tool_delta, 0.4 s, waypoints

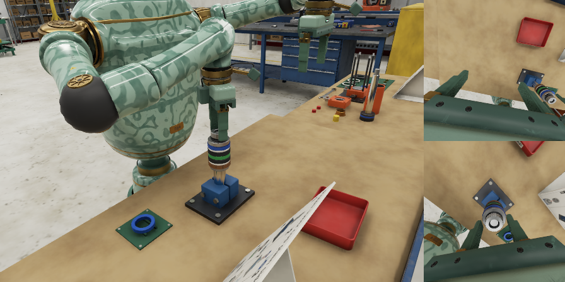R 5 296 634, 0 100 -1, 31 -1 -95, 52. L 265 178 788, 0 100 0, -64 0 -77, 110. Base. Camera 510, -2 46 89, 100 4 0

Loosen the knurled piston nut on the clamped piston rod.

R500501500500500460450 L500500500 B500500500
